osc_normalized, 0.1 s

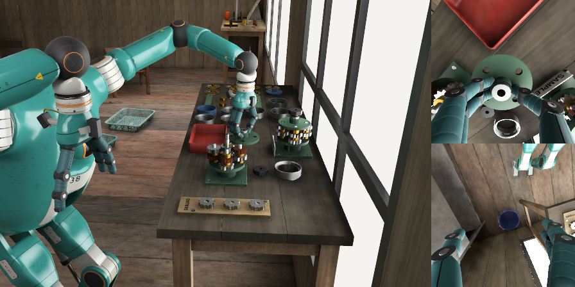R 387 -299 246, 1 0 -100, 0 100 0, 126, tips 0 -75 146, 12 74 147, -12 74 147. L 502 399 98, 0 0 -100, 50 87 -1, 26, tips 0 21 144, 12 -22 146, -12 -22 146. Base. Camera 841 -865 633, -30 86 -41, 94 33 1

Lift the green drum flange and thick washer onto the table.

[0.000, 0.000, 0.000, 0.000, 0.000, 0.000, -1.00, 0.000, 0.000, 0.000, 0.000, 0.000, 0.000, 0.000, 0.000, 0.000, 0.001, 0.001, -0.110, 0.000, 0.000, 0.000, 0.83, 0.000, 0.000, 0.000, 0.000, 0.000, 0.000, 0.000, 0.000, 0.000, 0.000, 0.000, 0.000]
